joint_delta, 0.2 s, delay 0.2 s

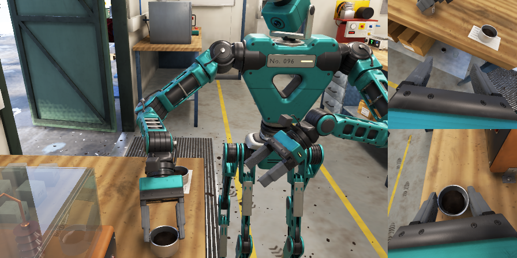R joints 34 51 -30 86 -128 50 7, 614 -368 36, 73 12 -67, 17 -99 0, 63. L joints 54 16 -70 104 -125 52 4, 418 -144 78, 21 -77 -61, -96 -27 0, 80. Torso joints 218. Camera 1135 -299 509, -92 -1 -40, -2 100 1

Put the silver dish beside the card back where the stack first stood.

R498499500499499498500517
